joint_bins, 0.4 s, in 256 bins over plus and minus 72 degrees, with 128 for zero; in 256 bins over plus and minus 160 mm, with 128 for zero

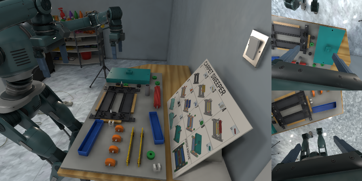R joints 119 39 -87 118 -60 97 -98, 329 -119 288, 0 0 -100, 0 -100 0, 110. L joints 96 51 -81 100 -83 103 -130, 459 245 215, 0 0 -100, 0 100 0, 110. Torso joints 398. Base. Camera 719 -606 543, -15 82 -55, 98 18 0

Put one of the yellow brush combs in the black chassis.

129 128 129 129 129 128 129 255 128 129 128 130 128 128 129 255 128 196 139 132
